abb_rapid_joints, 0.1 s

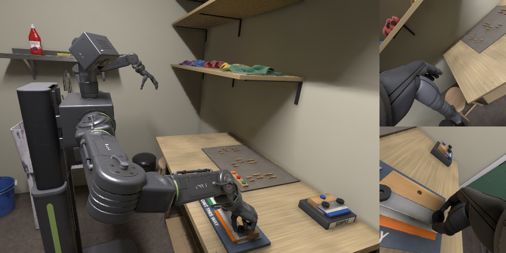R joints 104 88 -120 107 54 -48 55, 477 -473 58, 0 -1 -100, 94 -34 0, 16, tips 12 19 105, 13 57 106, 6 37 61, -8 34 54, -18 33 49. L joints 38 119 -15 108 115 -70 10, 378 448 373, 0 0 -100, -100 0 0, 81, tips 13 10 103, 18 -89 104, 3 -90 105, -11 -90 102, -24 -88 86. Torso joints 664. Base. Camera 95 -868 559, 39 87 -31, 92 -39 6
T_ROB_R: MoveAbsJ [103.7,88.2,-120.4,107.1,54.2,-48.2,55.0], vmax, fine, tool0;
T_ROB_R: g_MoveTo 15.9;
T_ROB_R: Set_thumb [12.5,18.6,104.8];
T_ROB_R: Set_index [12.7,56.8,105.5];
T_ROB_R: Set_middle [5.5,37.4,61.2];
T_ROB_R: Set_ring [-8.3,34.5,54.4];
T_ROB_R: Set_little [-18.2,33.1,49.2];
T_ROB_L: MoveAbsJ [38.1,119.0,-14.8,108.4,115.0,-69.8,9.8], vmax, fine, tool0;
T_ROB_L: g_MoveTo 80.6;
T_ROB_L: Set_thumb [12.6,10.4,103.3];
T_ROB_L: Set_index [17.7,-89.1,104.2];
T_ROB_L: Set_middle [3.4,-89.6,105.2];
T_ROB_L: Set_ring [-10.5,-90.1,102.1];
T_ROB_L: Set_little [-23.6,-87.9,85.7];
Set_torso [664.4];
Set_base [0.0,0.0,0.0];

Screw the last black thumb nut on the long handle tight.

T_ROB_R: g_MoveTo 18.1;
T_ROB_R: Set_thumb [5.5,17.6,104.8];
T_ROB_R: Set_index [19.7,57.8,105.5];
T_ROB_R: Set_middle [5.5,37.3,61.2];
T_ROB_R: Set_ring [-8.3,34.5,54.5];
T_ROB_R: Set_little [-18.0,33.1,49.3];
